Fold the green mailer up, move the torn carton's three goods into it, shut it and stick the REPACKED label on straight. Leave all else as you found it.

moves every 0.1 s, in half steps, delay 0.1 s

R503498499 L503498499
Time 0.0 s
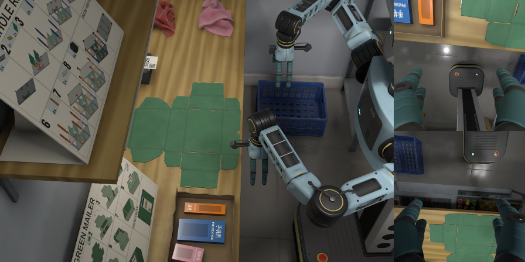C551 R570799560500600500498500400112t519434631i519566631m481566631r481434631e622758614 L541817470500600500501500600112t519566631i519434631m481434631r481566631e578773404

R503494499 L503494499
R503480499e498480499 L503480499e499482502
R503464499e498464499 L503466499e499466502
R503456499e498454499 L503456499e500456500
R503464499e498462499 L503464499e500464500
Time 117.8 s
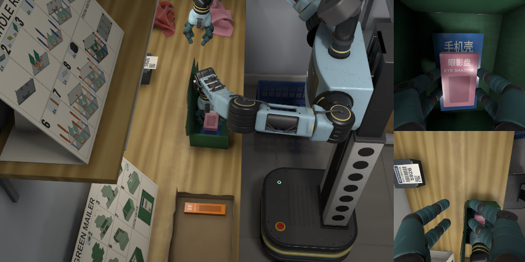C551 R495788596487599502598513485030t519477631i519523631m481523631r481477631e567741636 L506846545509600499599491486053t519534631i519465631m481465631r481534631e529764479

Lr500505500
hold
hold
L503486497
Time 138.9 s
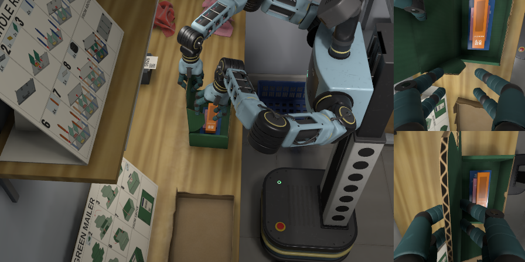C551 R488804551497600500599503486000t519493630i519506631m481507630r481493630e546746603 L501803518466594505593534487042t519529631i519470631m481471632r481530631e542739443

Rt500496500i500504500m500504500r500496500 L464444469498500482500t500496499i500508498m500508498r500493499
Rt500492500i500509500m500508500r500492500 L451438464496500480500t500498500i500503500m500503500r500498500
Rt500479500i500522499m500521500r500479500 L435444463497500478500t500496499i500507498m500507498r500493498
R503498510t500479501i500523500m500522500r500478500 L423452465496500480500t500499501i500501501m500500501r500499501
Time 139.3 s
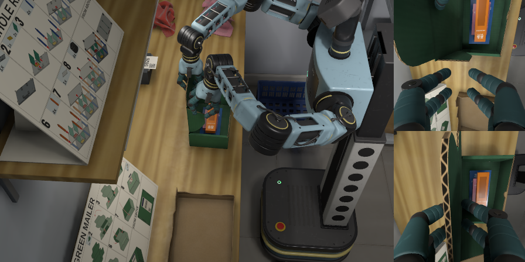C551 R488804551497600500599503486006t519488630i519511631m481511631r481489631e546746603 L497796514473596504595527486026t519522630i519479630m481480630r481521631e542739442

R506500532i500517500m500517500 L416462467496500482500t500496499i500507498m500508498r500492498
R510500563 L423470471497500484500t500501501i500498501m500498501r500502501e479504542
R516500594 L449480482
R521500617m500502500r500499500
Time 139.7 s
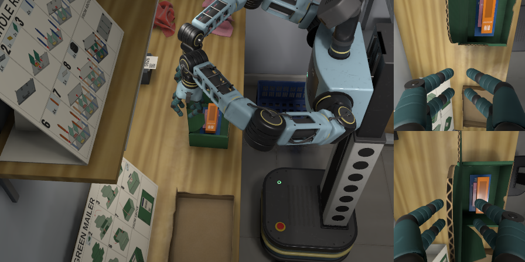C551 R488804554497600500599503486048t519468631i519532631m481531631r481468631e547746607 L484789508485599502598516486019t519518630i519484630m481484630r481516630e539740446

R522502631501500503500e544494592
R526508634502500505500e552500594 L501498509
R531516631503500510500e561506597 L507500530m500499500
R536530627504500514500e568514598 L511500555
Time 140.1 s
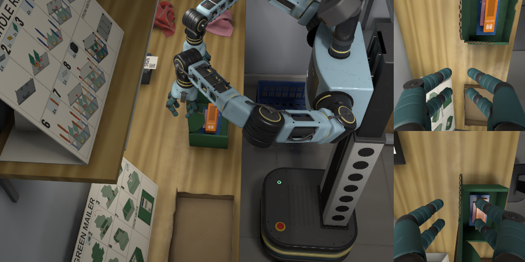C551 R491805576495600500599505486049t519467631i519533631m481533631r481467631e553745622 L481788508486599502598514486023t519520631i519480631m481481631r481520631e539740448

R540542622502500518500 L512500580
R540552605502500518500 L515500596
R531558574504500514500 L517502603
R521554543503500510500 L520510602501500498500
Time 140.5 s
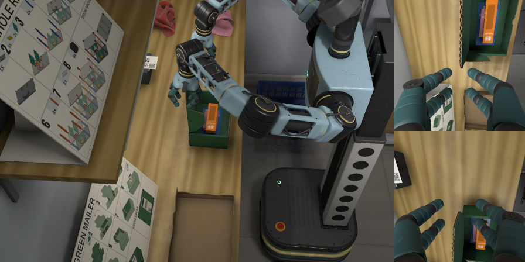C551 R496810593486599501598514486049t519467631i519533631m481533631r481467631e565748638 L482788518486599502598514486024t519520631i519480631m481480631r481520631e536739456

R513536517 L517528597499500496500e486512588
R507518505 L516546588501500492500e487520586
L515562579499500489500
R503500499 L514570568500500487500
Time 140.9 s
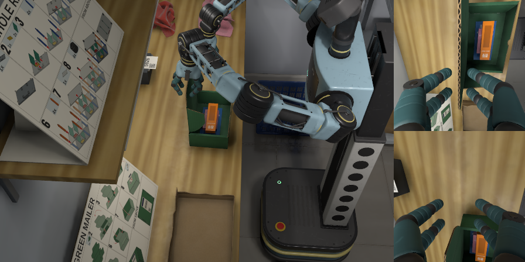C551 R498817599482598502597518486049t519467631i519533631m481533631r481467631e569751642 L485793536490599501598510486024t519520631i519480631m481480631r481520631e534740470

L513566555499500489500
L509552541499500491500
L507532523
L505514510501500498500
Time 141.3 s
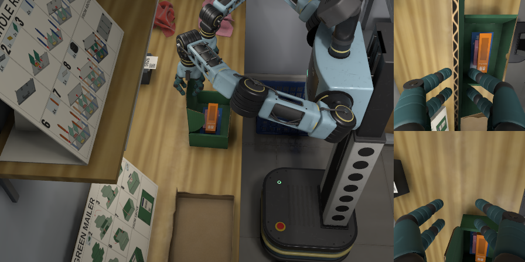C551 R498817599482598502597518486049t519467631i519533631m481533631r481467631e569751642 L486803545496600500599504486024t519520631i519480631m481480631r481520631e532746480

hold
hold
hold
hold
hold
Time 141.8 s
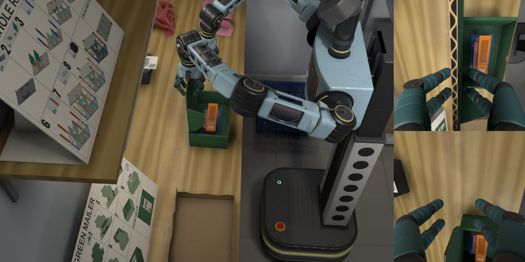C551 R498817599482598502597518486049t519467631i519533631m481533631r481467631e569751642 L486804546496600500599504486024t519520631i519480631m481480631r481520631e532748482

R501498496 L501500496
L502500494
hold
R501500496 L502498494
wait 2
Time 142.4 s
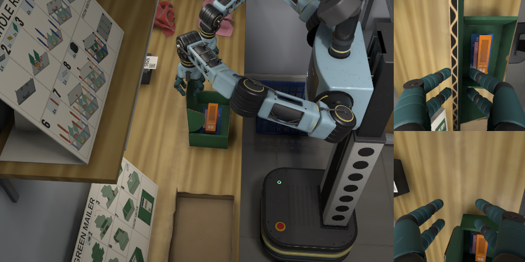C551 R498817599482598502597518486049t519467631i519533631m481533631r481467631e569751642 L486804545496600500599504486024t519520631i519480631m481480631r481520631e532748482

hold
R500498487 L504500495t500496500i500503500m500504500r500496500
R500498477 L506500494501500503500t500494500i500505500m500505500r500495500
R498498468 Lm500505500r500495500
R498498463 Lt500494500i500505500m500505500r500495500
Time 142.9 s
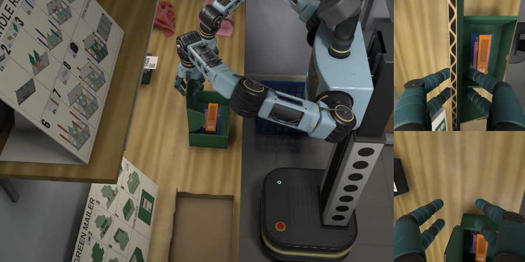C551 R498818598482598502597518486049t519467631i519533631m481533631r481467631e568751642 L486804545496600500599504486018t519517631i519482631m481483631r481517631e532748481

R498496463 Lt500494500i500505500m500505500r500495500
R498498463 L503498497t500494500i500505500m500505500r500495500
R498498463 Lt500494500i500505500m500505500r500495500
R497498465 Lt500494500i500505500m500505500r500495500
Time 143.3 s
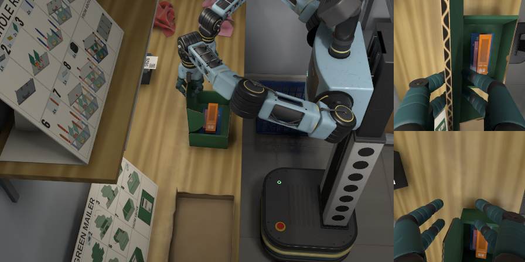C551 R497817593482598502597518486049t519467631i519533631m481533631r481467631e565750639 L487804545495600501599505486007t519511631i519487631m481487631r481512631e532747480

R498498474 Li500505500m500505500r500495500
Lt500498499i500501500m500501500r500497500
Lt500492496i500511495m500511495r500490495
Lt500485492i500521488m500521488r500481489
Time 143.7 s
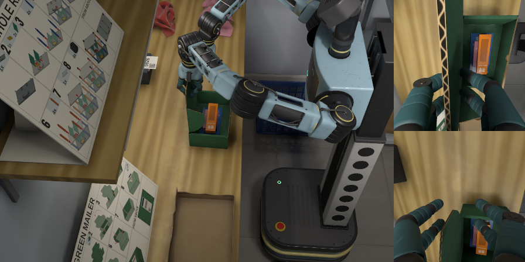C551 R497817588482598502597518486049t519467631i519533631m481533631r481467631e563750637 L487804545495600501599505486000t519507632i519491632m481491632r481508632e532747480

Lt500480488i500528482m500528482r500474483
Lt500481489i500527483r500476484
Lr500476485
hold
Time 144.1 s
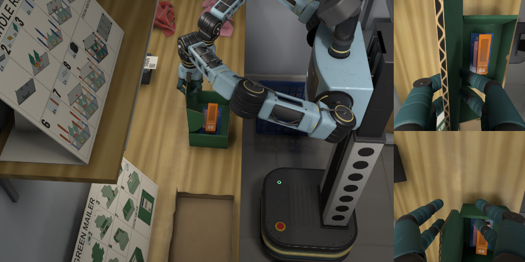C551 R497817588482598502597518486049t519467631i519533631m481533631r481467631e563750637 L487804545495600501599505486000t519505631i519492631m481492631r481505630e532747480

R507498498 L503498499
R522498499500498500500 L503504499
R541498497e519490513 L503508499
R556498490e522490516
R563498477
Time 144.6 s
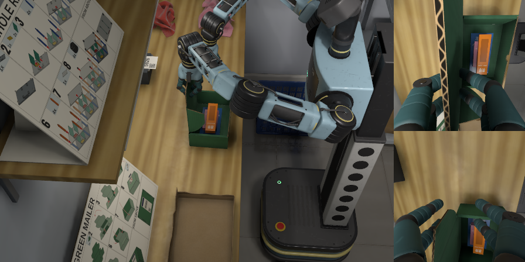C551 R500817588482598502597518487049t519467631i519533631m481533631r481466631e564750638 L487804545495600501599505486000t519505631i519492631m481492631r481505630e532747480

R559498463501498503500
R551500452502498507500r500504500
R538502439503498516500r500506500 L499508497500498500500
R525506433503500522500r500507500
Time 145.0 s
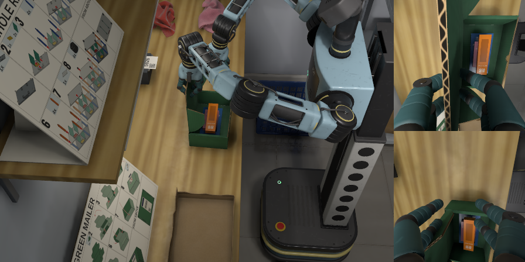C551 R509817583480598503597521487049t519467631i519533631m481533631r481463631e567748639 L487804545495600501599505486000t519505631i519493630m481492631r481505630e532747480

R508508429503498527500
R493510430504498531500r500506499
R476510435504498531500r500505499
R463510443504498531500
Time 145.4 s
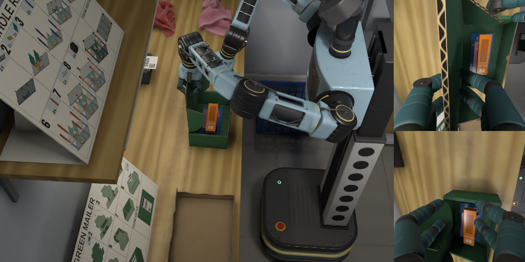C551 R510818574468594505594533488049t519467631i519533631m481533631r481468631e563746635 L487804545495600501599505486000t519505631i519493630m481492631r481505630e532748480

R454508455502498524500r500501500e464496456
R452506467502500520500r500499500
R460502482r500497501
R474500491r500495501
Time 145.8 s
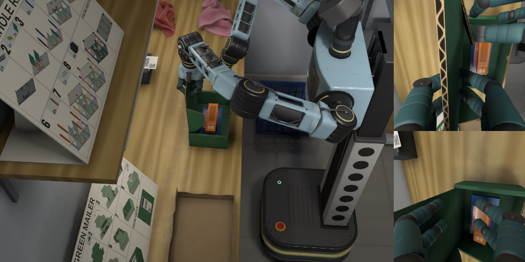C551 R503820565453588506588547489049t519467631i519533631m481533631r481473630e557746628 L487804545495600501599505486000t519505631i519493630m481492631r481505630e532748480

R486500497r500494501
R496498499r500494501 Lt500482490r500478486
R515486505499500496500r500492501
R533470514499500491500r500491501
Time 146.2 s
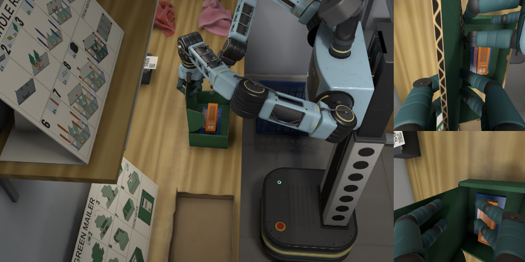C551 R500820565452588506587548489049t519467631i519533631m481533631r481472631e556746627 L487804545495600501599505486000t519505631i519492630m481492631r481505630e532748480

R545448522499500485500r500492500
R545430528498500482500r500494500 L503506499
R538420530498500480500r500495500 L503502499
R530422529498500482500 L503498499
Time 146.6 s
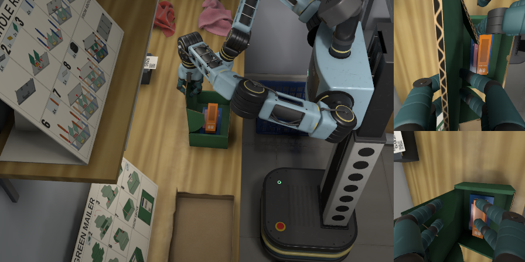C551 R506813568457590506589543488049t519467631i519533631m481533631r481465631e561744631 L487804545495600501599505486000t519505631i519492630m481492631r481505630e532748480

R521444520498500487500r500498500 L503496499
Rr500501500
R507486505r500503500
Rr500504500
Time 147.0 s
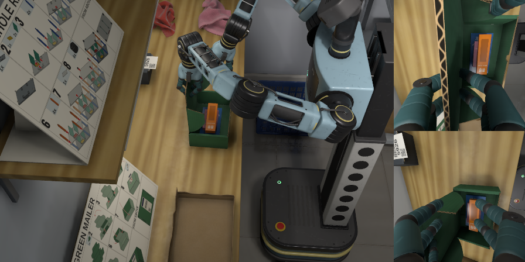C551 R509804572465593504593536488049t519467631i519533631m481533631r481463631e566741635 L487804545496600501599505486000t519505631i519492630m481492631r481505630e532748480

hold
hold
hold
hold
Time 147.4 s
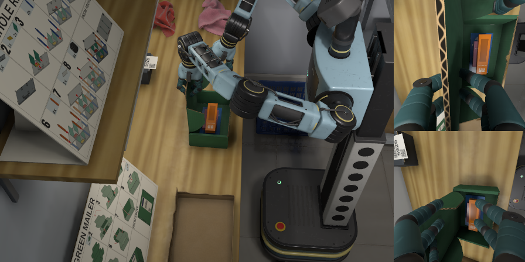C551 R510803572465594504593535488049t519467631i519533631m481533631r481466631e566741635 L487804545495600501599505486000t519505631i519492630m481492631r481505630e532747480

R499496527498486495500t500496500i500503500m500503500r500497500 Lt500485492i500523486m500523486r500481489
R492490559493470491500t500484500i500515500m500515500r500485500e546526550 Lt500494497i500510495m500510495r500492496
R484486602486448487500t500474500i500527500m500527500r500474500e574546574 Lt500501500i500499500m500499500r500501500
R475488627482430485500t500478500 Lt500503500i500497500m500497500r500503500
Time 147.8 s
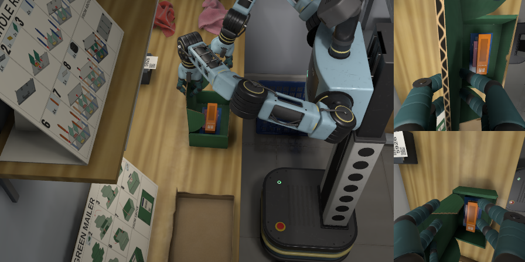C551 R509803577468595499595532495066t519458632i519540632m481540631r481459632e569743638 L487804544495600501599505486000t519506631i519492631m481492631r481506630e532747480

R458504621479408493500t500487499 Lt500504500i500496500m500495500r500504500
R439524595479392505500 L503496499t500510500i500491500m500491500r500509500
R424546560478382520500 L501484498501500503500
R415558532479380531500 L500470500501500504500t500506500i500496500m500496500
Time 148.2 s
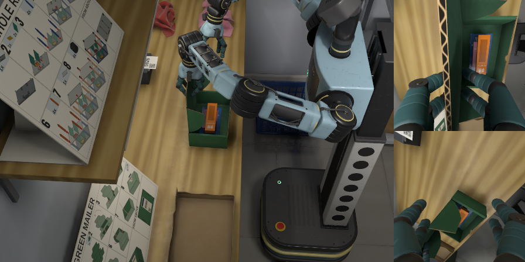C551 R503803593478595478591529532103t519440631i519559631m481559631r481441631e578752648 L487804545495600501599505487008t519511631i519487631m481487631r481511630e532747480

R410566509477380536500 L501458503502500507500r500503501
R410570490476384538500 L502450505501500509500
R422570450477402530500 L504448508501500509500e511474510
R436566404479424518500 L504446508501500509500e512472513
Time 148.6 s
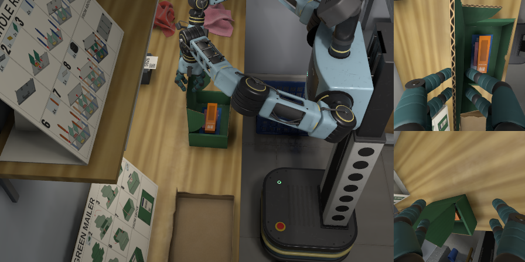C551 R488814596488586451542549576104t519440631i519560631m481560631r481441631e570761645 L487797546491600501599509487018t519517631i519483631m481483631r481517631e533745480

R455556366482450504500 L502448507502500507500
R471548344485470495500e415532398 L502452505502498507500
R481542335489482490500 L503466503
R486540332491488489500
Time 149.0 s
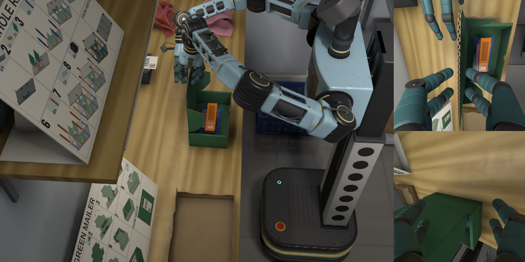C551 R480823577502580440518558579104t519440631i519560631m481560631r481441631e555769631 L486789547487599502598513487018t519517631i519483631m481483631r481517631e535741481

R493540337494492492500 L503492499499500502500
R497538344496494494500
R503534368
R507526394
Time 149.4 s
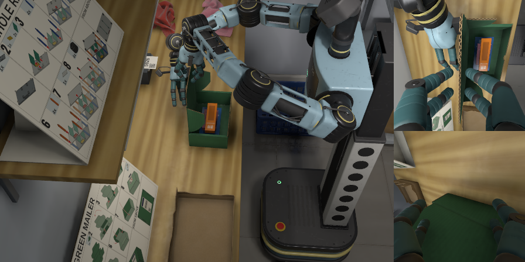C551 R479829552509578438518560578104t519440631i519560631m481560631r481441631e546773615 L486788548486599501598514487018t519517631i519483631m481483631r481517631e535739482

R507516431500500500500
hold
hold
hold
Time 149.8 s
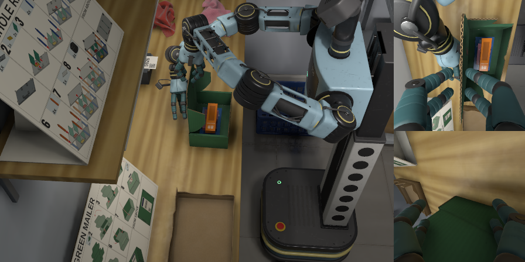C551 R479832542510578438518560578104t519440631i519560631m481560631r481441631e543775607 L486788547486599501598514487018t519517631i519483631m481483631r481517631e535739482

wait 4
Rm500499501
R504498499
hold
hold
Rm500499500
hold
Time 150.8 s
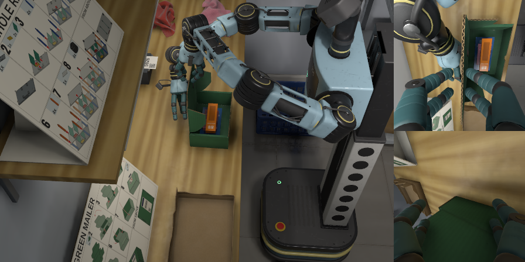C551 R479832542509578438518560578104t519440631i519560631m481560631r481441631e543775607 L486788547486599501598514487018t519517631i519483631m481483631r481517631e535739482

hold
R504500499 L511500499t500495500i500505500m500505500r500494500
L518500498
Lt500495500r500494500
R504498499 Lt500495500i500505500m500505500r500494500
L505498498t500495500i500505500m500505500r500494500
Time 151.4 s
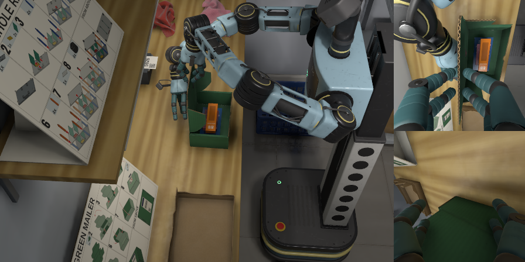C551 R479832542509578438518560578104t519440631i519560631m481560631r481441631e543775607 L488788548486599501598514487009t519512631i519487631m481487631r481512631e535739481

R504498499 Lt500495500m500505500r500494500
Lt500495500i500505500m500505500
L504498499501500503500t500497499i500505498m500505498r500494497
L518500498502500513500t500490494i500517491m500517491r500482490
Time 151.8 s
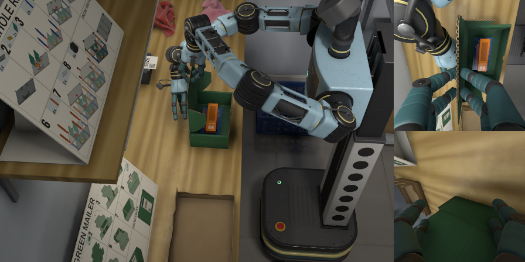C551 R479832542509578438518560578104t519440631i519560631m481560631r481441631e543775608 L488788547486599501598514487001t519508631i519490631m481490631r481508632e535739481

L532502494504500525500t500483489i500527483m500527483r500472482
L543504492505500534500t500481489i500529481m500529481r500470480
L548504491506500538500t500482490
Rm500501500 L545506492506500542500t500483490e521462457
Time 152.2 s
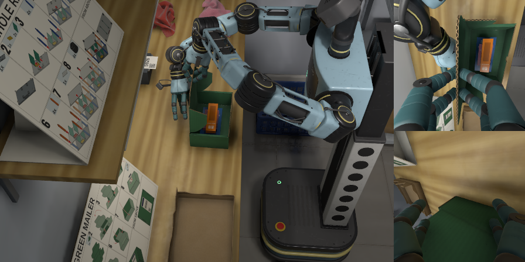C551 R479832542509578438518560578104t519440631i519560631m481560631r481441631e543775608 L491788547476597503596524488000t519505630i519492630m481492631r481505631e536736475

L541510493506500544500e524462468
L535512495508500545500m500529481e525464477
L532514494508502545500e524468487
L529516495508502545500
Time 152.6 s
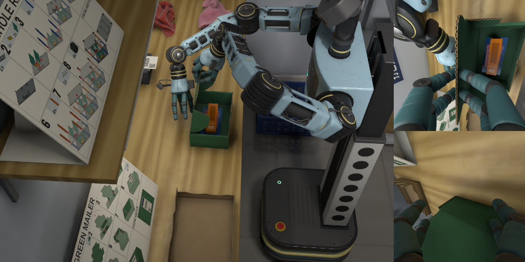C551 R480832542509578438518560578104t519440631i519560631m481560631r481441631e543775608 L497789546453588505588547489000t519505629i519492631m481492631r481505631e540730469

L527520497505502546500
L522524497505500546500
L518528496506500544500
Rm500500499 L509536499506500538500t500485492r500473482
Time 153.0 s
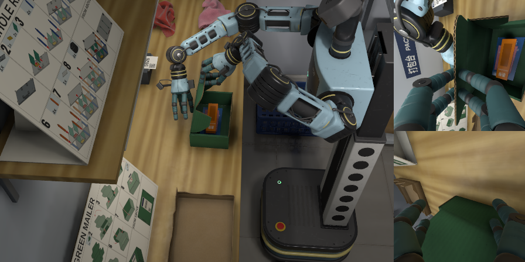C551 R480832542509578438518560578104t519440631i519560631m481560631r481441631e543775607 L501790546435576508575566490000t519504629i519492631m481492631r481505630e544725469

L500544500506502532500
L491552501504502520500t500484491r500473482e490514535
L489552501e488518530
L491538501i500528483m500528483r500472481
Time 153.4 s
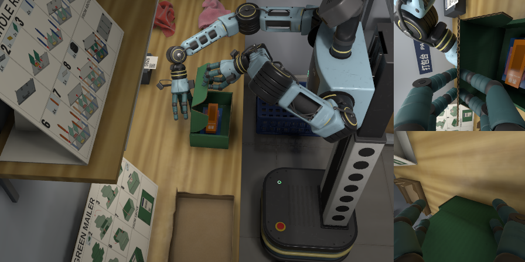C551 R480832541509578438517560578104t519440631i519560631m481560631r481441631e543776607 L502795546420559511558581493000t519505629i519492630m481492630r481505630e544724474

L496524501
Lt500481489i500526485m500526485r500470479
Rm500500501
hold
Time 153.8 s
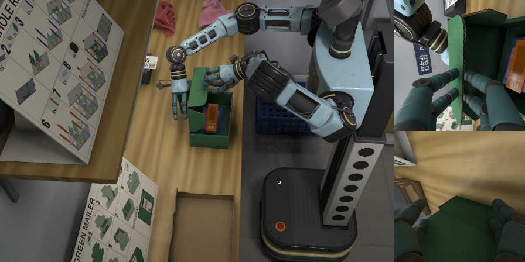C551 R480832542509578438518560578104t519440631i519560631m481560630r481441631e543775607 L501799546418557511556582493000t519506630i519493630m481493630r481506631e543726476

hold
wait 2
R500500500
Rm500499500
Lt500480488i500525486m500525486r500469478
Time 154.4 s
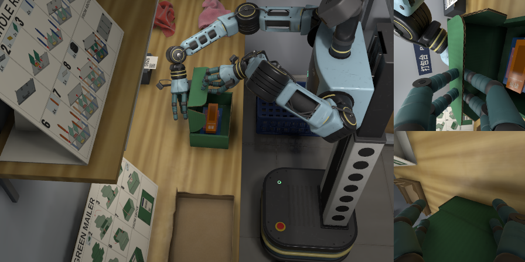C551 R480832542509578438518560578104t519440631i519560631m481560631r481441631e543775607 L501799546418556511556583493000t519506630i519493630m481493630r481506631e543726476

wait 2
L509514499t500489495i500513494m500513494r500483491
L518522498t500501500i500501500m500501500r500501500
R504500499499498502500 L522530497t500502500i500498500m500498500r500502500
R504498499499496504500m500501500 L522534497t500503499i500496500m500496500r500503499
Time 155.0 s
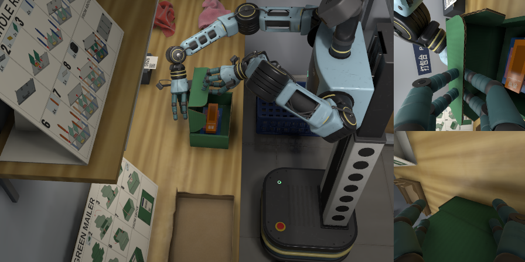C551 R479832542509578438518560578104t519440631i519560631m481559631r481441631e543775607 L502801546418557511556582493000t519508631i519492630m481492630r481507632e543726477

R507498498499492508500 L525534496t500509499i500489500m500489500r500511498
R510496497499488510500 L531534496499498497500t500523499i500476500m500476500r500524498
R514496496497482514500 L542536494498498495500i500474500m500475500r500522499e497510522
R516494497499478516500 L553540493497498490500t500512500i500478499m500478499r500513500e497510522
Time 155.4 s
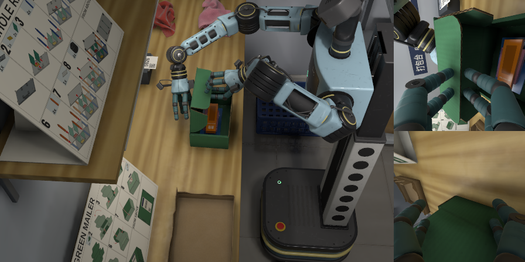C551 R480832541509578438513561578104t519440631i519560631m481560631r481441631e543775608 L506806545419557511557582493023t519519631i519480630m481480630r481518631e542728479

R518494496497476520500 L560544491498500489500t500502500i500486498m500486498r500503500e495512521
R520494496497474522500 L565548491498500487500t500499501i500493499m500493499e493518521
R525494496496470524500 L562554492498500487500i500499500m500499500e490522524
R526494498495466526500r500499500 L558558491498500487500i500504501m500504501
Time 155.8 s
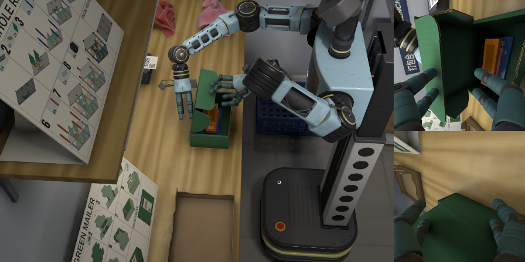C551 R482831541509578438497563578104t519440631i519560631m481560631r481440631e544775611 L515812544422561511561579492058t519531631i519456629m481456629r481530631e541729482

R528494499497464528500 L553562493498500487500i500507501m500507501
R528496499497464528500 L547562493498500487500i500509502m500509502
R528498499497466527500 L536558493498500489500i500508501m500510502
R523500500497470522500r500501500 L527552495497500490500i500508501m500510502
